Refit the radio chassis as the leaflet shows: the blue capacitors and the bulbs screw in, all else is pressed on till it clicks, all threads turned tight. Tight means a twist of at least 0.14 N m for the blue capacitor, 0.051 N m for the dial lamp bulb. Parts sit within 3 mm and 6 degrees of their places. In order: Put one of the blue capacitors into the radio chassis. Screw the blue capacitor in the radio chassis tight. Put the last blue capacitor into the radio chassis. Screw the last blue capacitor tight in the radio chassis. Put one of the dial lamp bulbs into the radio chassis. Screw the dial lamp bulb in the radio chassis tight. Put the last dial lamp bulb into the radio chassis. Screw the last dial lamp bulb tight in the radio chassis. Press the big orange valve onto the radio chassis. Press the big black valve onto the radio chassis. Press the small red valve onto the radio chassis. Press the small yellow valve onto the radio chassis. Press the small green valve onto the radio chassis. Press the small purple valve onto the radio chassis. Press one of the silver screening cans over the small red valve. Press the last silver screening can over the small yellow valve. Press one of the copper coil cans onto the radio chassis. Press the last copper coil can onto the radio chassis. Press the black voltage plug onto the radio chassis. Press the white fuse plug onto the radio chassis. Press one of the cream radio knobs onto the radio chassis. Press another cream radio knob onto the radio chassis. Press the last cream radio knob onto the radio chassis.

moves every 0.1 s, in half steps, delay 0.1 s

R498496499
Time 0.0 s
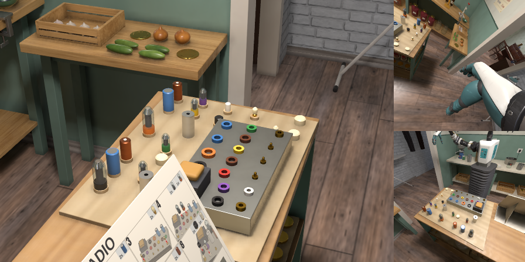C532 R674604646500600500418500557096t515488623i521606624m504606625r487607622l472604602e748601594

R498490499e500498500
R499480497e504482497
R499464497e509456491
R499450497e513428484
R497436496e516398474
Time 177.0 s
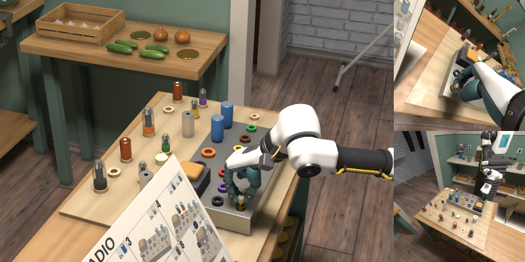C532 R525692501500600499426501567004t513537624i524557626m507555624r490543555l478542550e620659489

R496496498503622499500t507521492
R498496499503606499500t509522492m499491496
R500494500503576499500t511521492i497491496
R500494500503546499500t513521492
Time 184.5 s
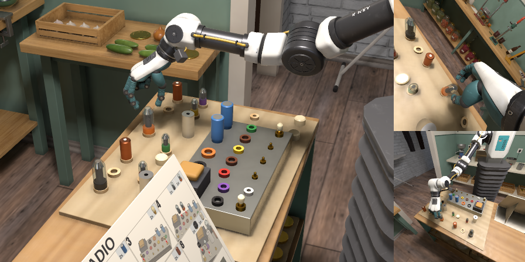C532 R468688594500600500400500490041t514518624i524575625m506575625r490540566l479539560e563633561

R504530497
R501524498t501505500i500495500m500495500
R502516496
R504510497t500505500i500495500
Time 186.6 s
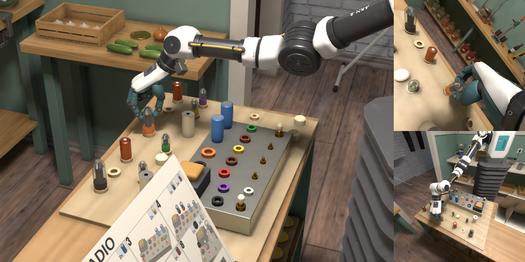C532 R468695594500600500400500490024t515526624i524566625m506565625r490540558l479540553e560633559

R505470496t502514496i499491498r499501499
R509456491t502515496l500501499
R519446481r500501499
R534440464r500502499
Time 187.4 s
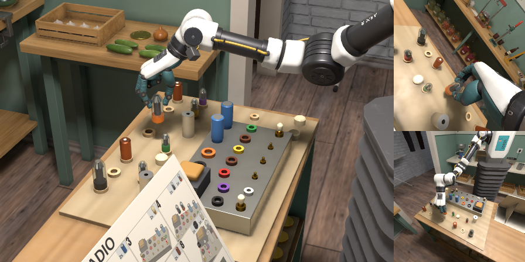C532 R479680583500600501400500490023t515527624i524565625m507564625r490543556l478542551e581644565

R583472408
R582476410
R578482414
R570490421
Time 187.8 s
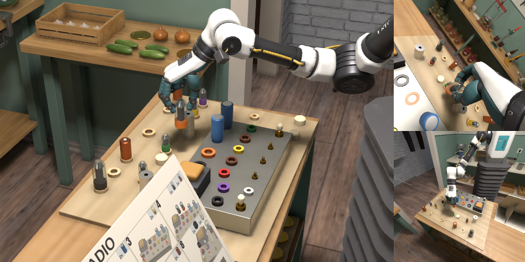C532 R493675568499600501400500490023t515526624i524565625m507564625r490543556l478542551e594649566

R559498434
R548506446
R534510461
R519516476
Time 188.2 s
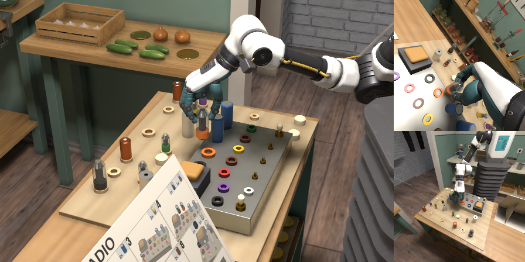C532 R505675555499600500400500490023t515526624i524565625m507564625r490543556l478542551e604654562

R509514487
hold
hold
hold
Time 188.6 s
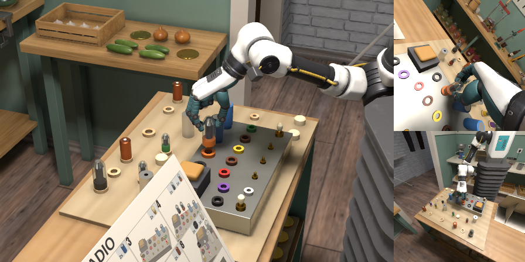C532 R508678552500600500400500490023t515526624i524565625m507564625r490543556l478542551e607656558

Rm499494498
hold
R496498498
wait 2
R499498497
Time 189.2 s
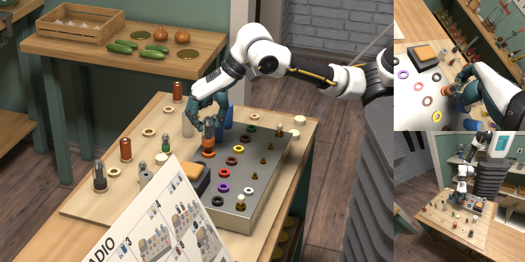C532 R508678552500600500400500490023t515526624i524565625m506564625r490543556l478542551e607656558

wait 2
R502504496496500503500t503520494i498488496m500493498
R504512497494500504500t504526491i498485495m500490496
R504516497t504527491i498484495
R503516499497500501500t504528490i497483494m500488495
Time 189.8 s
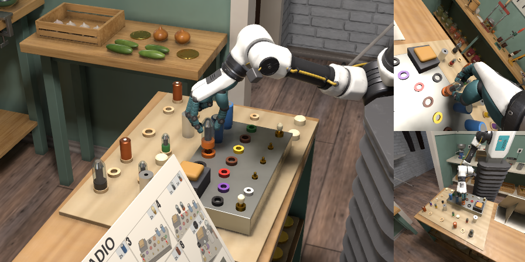C532 R508679552499600498401499490023t515527624i524565625m506564625r490543556l478542551e608656559

R502514496m500488496
R502512496
R504514497m500489496
R503520499
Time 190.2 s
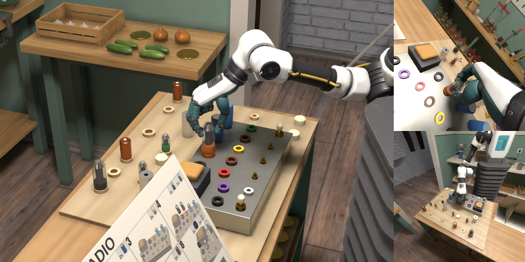C532 R508682552498600497401498490022t515527624i523565625m506564625r490543556l478542551e610656559

R504524500
R503528499
R503530499
R503534499t503528490i498485496m499488495
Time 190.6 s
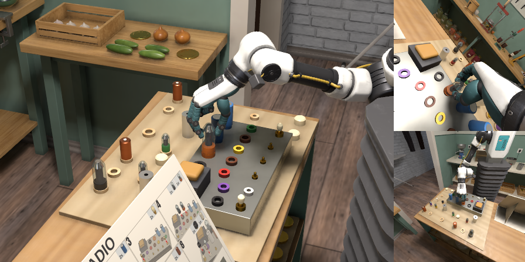C532 R508683552497600497401497490022t515527624i523565625m506564625r490543556l478542551e610656558

hold
hold
hold
R504518497
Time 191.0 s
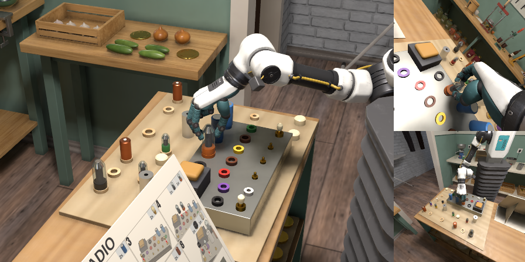C532 R508684552497600497401496490022t515527624i524565625m505563624r490543556l478542551e610656558

R504508497
R504500497
R504494497
R504492497
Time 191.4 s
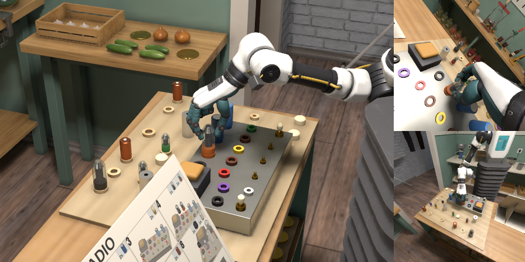C532 R508683552498600497401498490022t515527624i524566626m505564625r490543556l478542551e610656559

R504490497
hold
R502490496
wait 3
R502492496t502521494i498487496m500490496
Rt501507499i499496499m500496499
Rt500499500i500501500m500501500
